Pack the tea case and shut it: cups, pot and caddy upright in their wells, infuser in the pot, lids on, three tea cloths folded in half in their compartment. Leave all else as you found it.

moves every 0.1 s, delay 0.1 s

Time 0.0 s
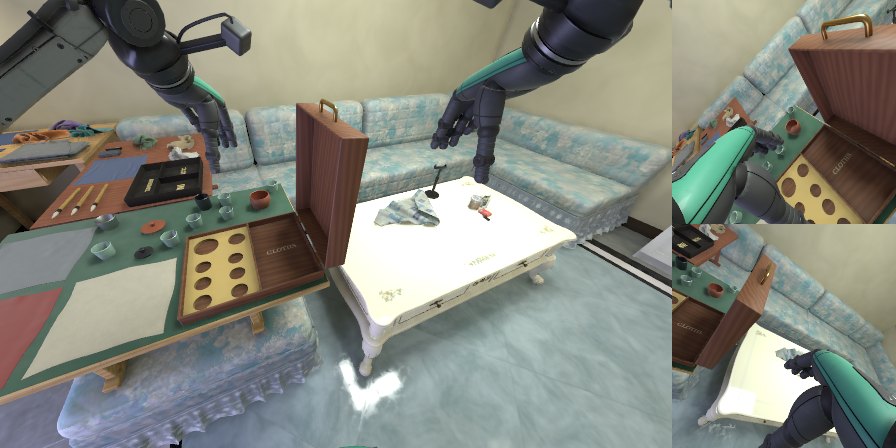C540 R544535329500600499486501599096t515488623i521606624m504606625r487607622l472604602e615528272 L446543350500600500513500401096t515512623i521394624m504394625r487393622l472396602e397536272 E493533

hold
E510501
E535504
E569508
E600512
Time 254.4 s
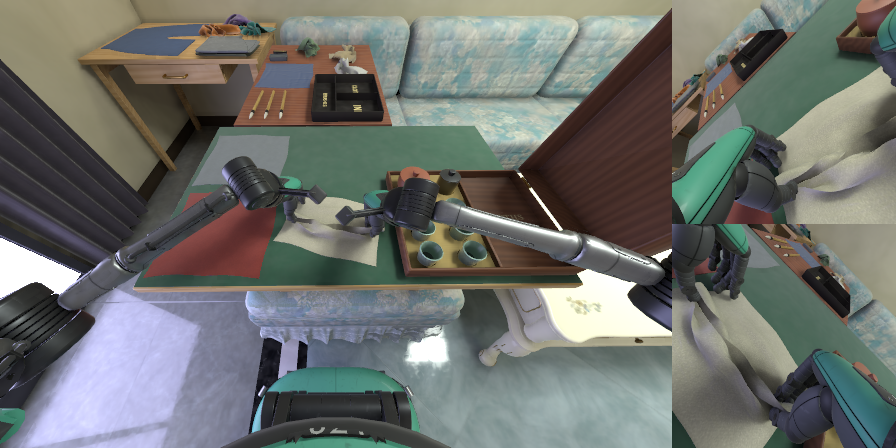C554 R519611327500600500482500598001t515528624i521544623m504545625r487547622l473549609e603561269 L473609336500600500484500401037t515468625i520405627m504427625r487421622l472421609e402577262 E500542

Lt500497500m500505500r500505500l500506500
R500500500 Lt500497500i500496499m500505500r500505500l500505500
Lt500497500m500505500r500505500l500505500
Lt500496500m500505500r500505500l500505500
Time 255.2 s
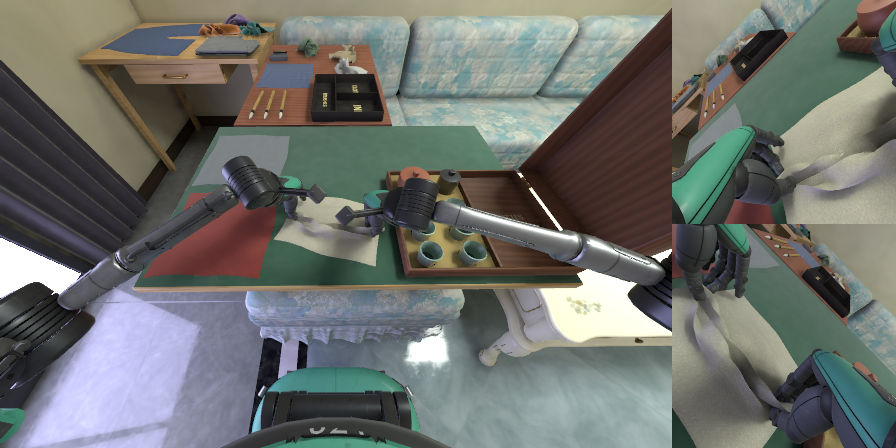C554 R519611327500600500482500598001t515528624i521544623m504545625r487547622l473549609e603561269 L473608336500600500484500401029t515461625i521396625m504438625r487433622l472433609e402577262 E500542

Lt500494500m500505500r500506500l500505500
Lm500505500r500506500l500505500
Lt500496499m500505500r500506500l500505500
Lm500506499r500506500l501505500
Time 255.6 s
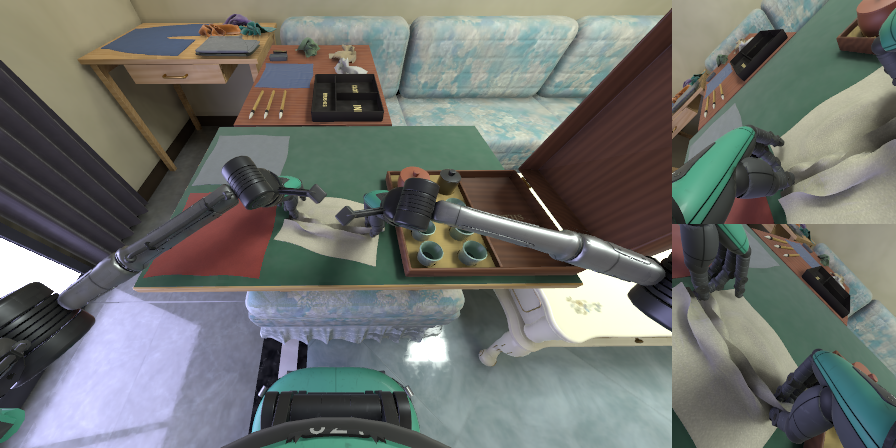C554 R519611327500600500482500598001t515528624i521544623m504545625r487547622l473549609e603561269 L473608336500600500484500401021t515456625i521396625m504444626r487442622l472440609e402577262 E500542

Rt501511498i499496499m501498499 Lm500507499r500506500l501505500
Rt501513497i499495498 Lm500507499r500506500l500505500
Rt501513497 Li500499500m500503499r500501500l499501501
R500499500t501513497 Lt500492498i500501501m500501498r500477499l500479500
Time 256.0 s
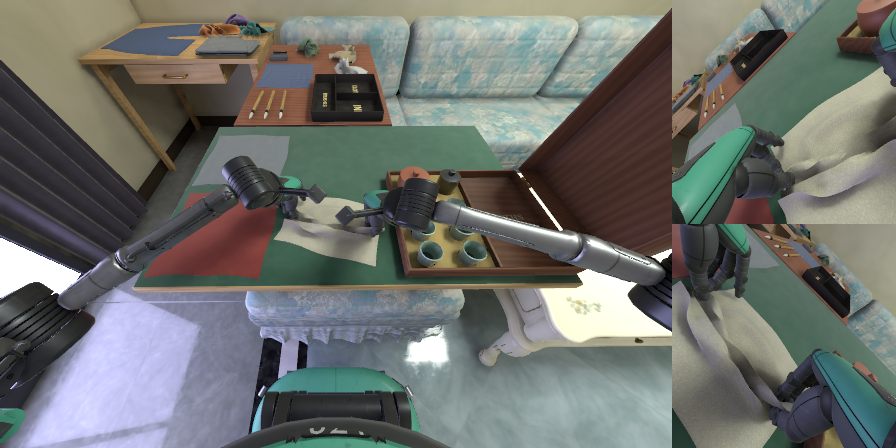C554 R519611327500600500482500598001t515529624i521545624m505545625r487547622l473549609e603561269 L473608336500600500484500401020t516457625i521396625m504448627r487449622l472446609e402577262 E500542

R500498500 L500499500t500487496i500505502m501502497l501477500
R500495500m500497498 L500497500t501483494i500508503m501506497r500482499l501482499
R500493500 L500495500t500484494i500507502r500496500l501496499
R500492500t501513496 L500494500m500508497
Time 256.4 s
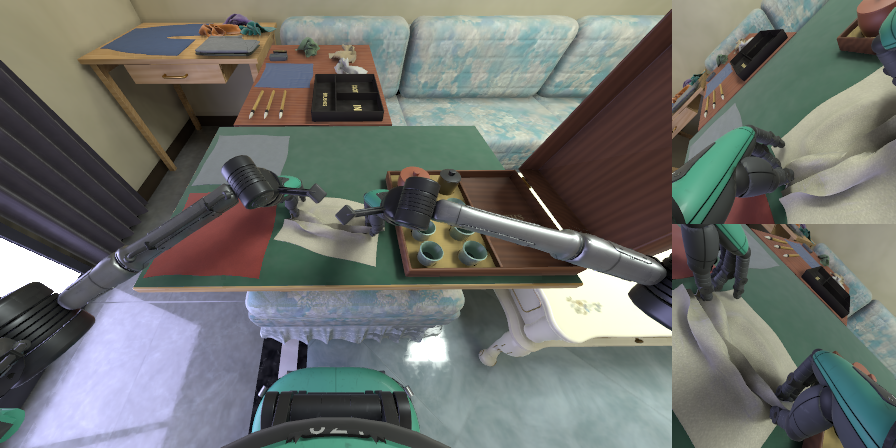C554 R519611327500600500482500598000t515530624i521545624m505546625r487547622l473549609e603561269 L473608336500600500484500401015t517452624i521399626m504445627r487429621l472428610e402577262 E500542

R500492500 L500494500t498491496l500501500
R500491500 L500493500
R500490499 L500493500
R500489499 L500492500
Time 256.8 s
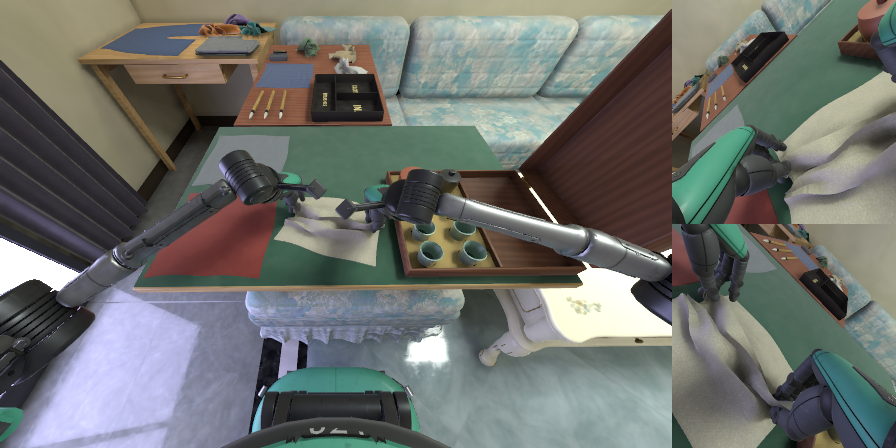C554 R519607327500600500482500598000t515530624i521545624m505546625r487547622l473549609e604560270 L473606336500600500484500401000t519441620i521405627m504449625r487428622l472426609e402576263 E500542

R500490500 L500493500
hold
hold
hold
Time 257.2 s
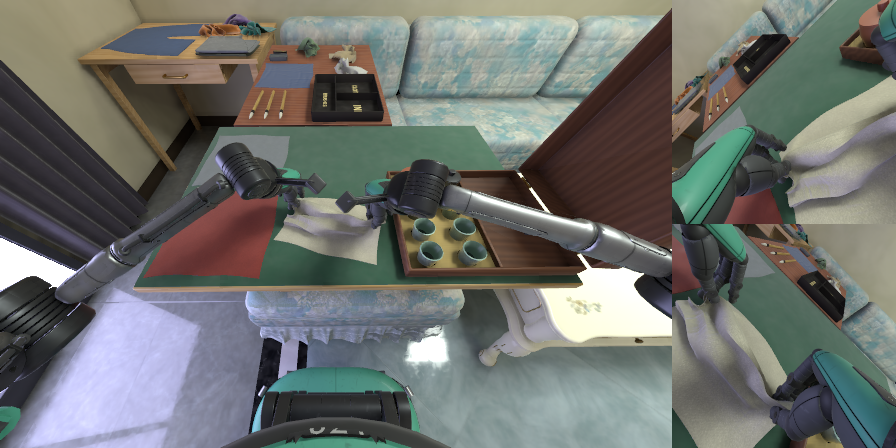C554 R519603327500600500482500598000t515530624i521545624m505546625r487547622l473549609e604559270 L473603337500600500484500401000t519441620i521405627m504450625r487428622l472426609e402575263 E500542

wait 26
Lt497501500i500501500m501501499r500499500l500499500
Lt496518505i500504500m500489501r500495500l500495500
Lt496535506i500508499m500476501r500490500l500491500
Lt496545504i500505498m500472501r500489500l501492500
